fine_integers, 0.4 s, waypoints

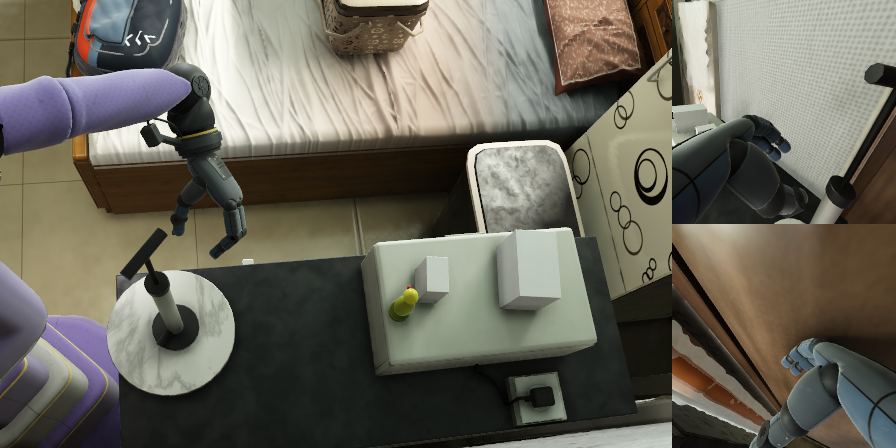R 402 -136 82, 29 69 -67, 76 -59 -28, 83, tips 17 -11 104, 26 92 107, 7 92 107. L 363 405 389, 18 -75 -63, -98 -21 -4, 46, tips 17 -9 105, 26 -71 106, 7 -71 106. Camera 604 204 1371, -10 33 -94, 78 61 13
40180,-13594,8176,-22515,-9395,-7744,8260,1666,-1082,10422,2632,9174,10657,718,9174,10657,36296,40453,38942,18924,-15585,9303,4619,1711,-927,10532,2632,-7106,10636,718,-7105,10636

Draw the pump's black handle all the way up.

40086,-13608,8190,-22511,-9402,-7765,8260,1666,-1081,10422,2632,9174,10657,718,9174,10657,37417,40168,50624,17955,-16240,8651,4588,1699,-939,10533,2632,-7095,10642,718,-7077,10624
